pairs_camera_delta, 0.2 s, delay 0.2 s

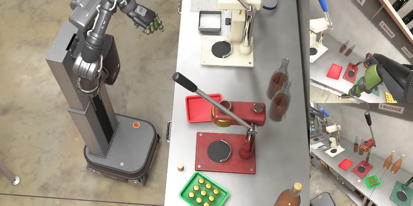R -21 -290 1647, 8 49 87, 95 22 -22, 61, tips 16 -2 113, 17 100 109, 6 51 76, -12 46 67, -26 43 64. Camera 1916, -8 -50 -86

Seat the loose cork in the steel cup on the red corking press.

position x=+4 y=+11 z=+6 rotation rx=-0.5 ry=+0.1 rz=+0.0 grip=-13 thumb thumb_x=+0 thumb_y=+12 thumb_z=+0 index index_x=-1 index_y=-10 index_z=+3 middle middle_x=+0 middle_y=-1 middle_z=-5 ring ring_x=+0 ring_y=+0 ring_z=-3 little little_x=+0 little_y=+1 little_z=-6
